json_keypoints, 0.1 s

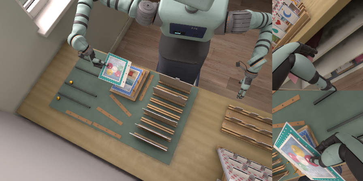R 402 -398 930, 2 94 -33, 19 -33 -92, 1, tips 13 34 105, 17 47 105, 3 47 105. L 287 383 721, -1 0 -100, -100 0 1, 81, tips 13 10 103, 18 -89 104, 3 -90 105. Base. Camera 839 -5 1832, -34 -19 -92, -26 96 -10
{"right": {"points": [399.7, -511.0, 969.6, 400.0, -394.5, 939.2, 403.9, -401.2, 920.2], "thumb": [12.6, 33.5, 104.5], "index": [17.1, 46.5, 105.0], "middle": [3.2, 46.9, 104.5]}, "left": {"points": [287.6, 383.3, 840.8, 236.7, 383.0, 721.0, 337.3, 383.0, 720.5], "thumb": [12.7, 10.3, 103.3], "index": [17.8, -89.0, 104.3], "middle": [3.4, -89.5, 105.2]}, "base": [0.0, 0.0, 0.000]}

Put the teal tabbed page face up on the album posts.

{"right": {"points": [383.6, -509.8, 933.6, 393.2, -391.2, 914.9, 395.2, -396.2, 895.1], "thumb": [13.6, 43.8, 101.1], "index": [16.9, 40.2, 102.5], "middle": [3.7, 43.8, 103.0]}, "left": {"points": [287.6, 383.4, 840.6, 236.7, 383.0, 720.9, 337.3, 383.1, 720.3]}}
